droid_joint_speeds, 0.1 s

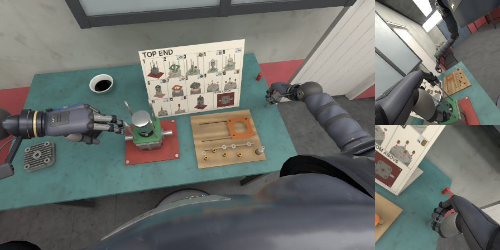R joints -8 48 2 83 47 -41 3, 461 -518 49, 0 0 -100, 99 -14 0, 6, tips 15 36 124, 24 58 125, 6 57 125, -10 40 60, -21 40 54. L joints 29 69 -45 123 121 -50 -66, 360 141 284, 0 -42 -91, 0 91 -42, 74, tips 15 -2 125, 24 -91 125, 6 -91 125, -10 -40 66, -21 -39 60. Torso joints 770. Base. Head -16 63. Camera 111 -17 733, 43 -12 -89, -27 -96 0

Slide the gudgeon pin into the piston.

[-0.03, 0.04, 0.04, 0.08, 0.00, -0.06, 0.05, 1.00, 0.000, 0.000, 0.000, 0.000, 0.000, 0.000, 0.000, 0.000, 0.000, 0.000, 0.000, 0.000, -0.001, 0.003, -0.010, 0.00, 0.00, 0.00, 0.00, 0.00, 0.00, 0.00, 0.22, 0.000, 0.000, 0.000, 0.000, 0.000, 0.000, 0.000, 0.000, 0.000, 0.000, 0.000, 0.000, 0.000, 0.000, 0.000, 0.000, 0.000, 0.000, 0.00, 0.00, 0.00]
